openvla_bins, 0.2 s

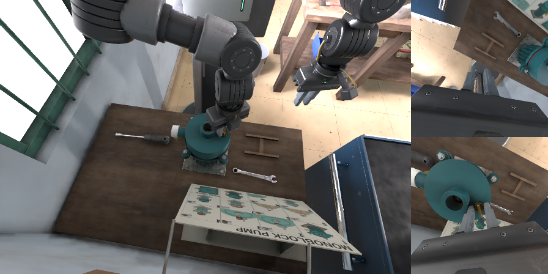R 59 -21 618, -1 45 89, 90 -38 20, 23. L 291 -109 592, -2 45 89, -99 10 -7, 18. Base. Camera 758, 1 -45 -89

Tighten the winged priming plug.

128 124 120 128 127 126 53 128 128 128 128 128 128 42 128 128 128
